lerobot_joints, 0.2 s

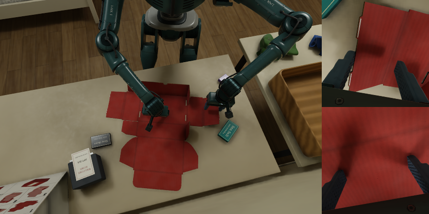R joints 76 5 -101 52 -83 81 -134, 506 -39 17, -22 0 -97, 0 -100 0, 95. L joints 93 46 -118 96 -88 62 -131, 468 238 56, 0 -5 -100, 1 -100 5, 62. Torso joints 394. Base. Camera 832 0 896, -38 -2 -92, -8 100 1
{"right_j1.pos": 76.4, "right_j2.pos": 5.4, "right_j3.pos": -101.3, "right_j4.pos": 51.8, "right_j5.pos": -83.3, "right_j6.pos": 80.8, "right_j7.pos": -134.1, "right_grip.pos": 86, "left_j1.pos": 93.0, "left_j2.pos": 46.0, "left_j3.pos": -117.6, "left_j4.pos": 95.6, "left_j5.pos": -88.1, "left_j6.pos": 62.4, "left_j7.pos": -131.3, "left_grip.pos": 56, "t1.pos": 394.1, "forward.pos": 0.0, "left.pos": 0.0, "turn_left.pos": 0.0}

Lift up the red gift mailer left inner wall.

{"right_j1.pos": 74.9, "right_j2.pos": 4.4, "right_j3.pos": -101.8, "right_j4.pos": 49.7, "right_j5.pos": -83.4, "right_j6.pos": 80.2, "right_j7.pos": -135.1, "right_grip.pos": 86, "left_j1.pos": 94.7, "left_j2.pos": 44.3, "left_j3.pos": -115.7, "left_j4.pos": 96.8, "left_j5.pos": -86.1, "left_j6.pos": 64.1, "left_j7.pos": -129.5, "left_grip.pos": 55, "t1.pos": 392.9, "forward.pos": 0.0, "left.pos": -0.1, "turn_left.pos": 0.0}
